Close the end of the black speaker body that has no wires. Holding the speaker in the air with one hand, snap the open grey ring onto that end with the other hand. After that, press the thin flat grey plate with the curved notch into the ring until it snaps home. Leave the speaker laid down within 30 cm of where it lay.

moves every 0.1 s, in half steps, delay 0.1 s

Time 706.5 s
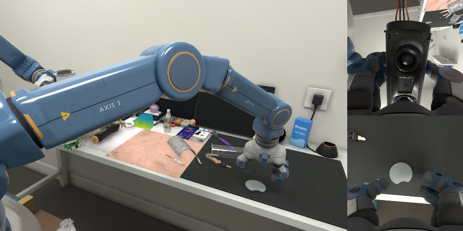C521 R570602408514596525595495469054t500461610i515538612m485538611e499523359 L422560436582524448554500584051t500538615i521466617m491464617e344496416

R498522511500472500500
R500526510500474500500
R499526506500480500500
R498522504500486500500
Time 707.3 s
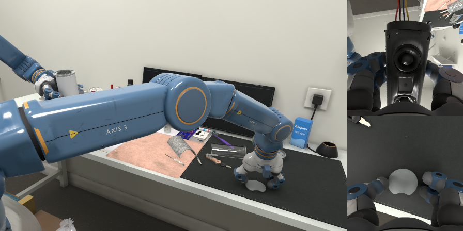C521 R570612411507596528600494495054t500461610i515538612m485538611e503535358 L422560436582524448554500584051t500538615i521466617m491464617e344496416

R500504500
hold
hold
Rt500499500
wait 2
R501502502t500503498i500497498m500497498
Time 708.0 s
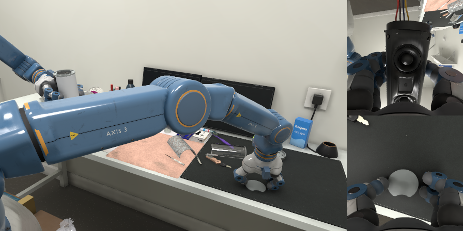C521 R570613411507596528600495495054t500461610i515538612m485538611e503536358 L422560436582524448554500584051t500538615i521466617m491464617e344496416

R500504503t500505498i500491497m500495498
R500504503t500505498i500492498
R501504502t500505499i500495499m500495499
Rt500504500i500495500m500495500
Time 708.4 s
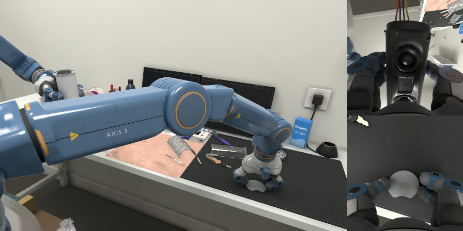C521 R570613411507596528600495495047t500464608i515533610m485534610e503537358 L422560436582524448554500584051t500538615i521466617m491464617e344496416

Rt500505500m500499500
Rt500502499i500498499m500498499
Rt500505498i500497498m500495498
Rt500507497i500496498m500493497
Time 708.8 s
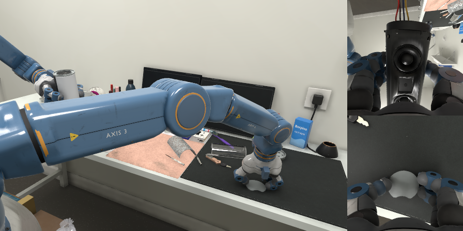C521 R570613412507596528600495495043t500466608i515529609m485534610e503538358 L422560436582524448554500584051t500538615i521466617m491464617e344496416

hold
Ri500497499m500492497
Rt500507497
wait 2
R499500498
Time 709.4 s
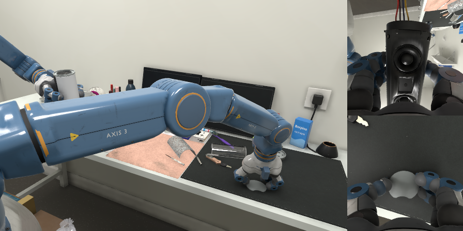C521 R570613412507596528600494495041t500466608i515525608m485535610e503538358 L422560436582524448554500584051t500538615i521466617m491464617e344496416

R499496498
R499484498
R497468500
R496448501502496499500
